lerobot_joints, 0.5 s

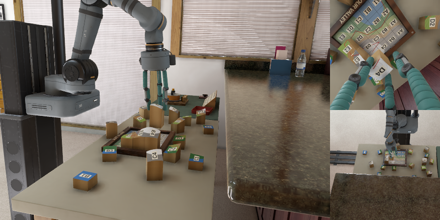R joints 29 -26 7 114 -10 64 -25, 504 -62 163, 7 10 -99, -2 99 10, 53. Torso joints 677. Base. Camera 726 -951 361, -21 95 -23, 97 22 4
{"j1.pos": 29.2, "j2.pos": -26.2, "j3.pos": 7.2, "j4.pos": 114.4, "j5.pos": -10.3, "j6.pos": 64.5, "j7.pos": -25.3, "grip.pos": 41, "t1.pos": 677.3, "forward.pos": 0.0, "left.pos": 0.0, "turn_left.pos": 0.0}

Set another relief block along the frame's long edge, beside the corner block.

{"j1.pos": 29.3, "j2.pos": -26.3, "j3.pos": 11.5, "j4.pos": 121.1, "j5.pos": -4.7, "j6.pos": 51.5, "j7.pos": -23.6, "grip.pos": 10, "t1.pos": 677.4, "forward.pos": 0.0, "left.pos": 0.0, "turn_left.pos": 0.0}
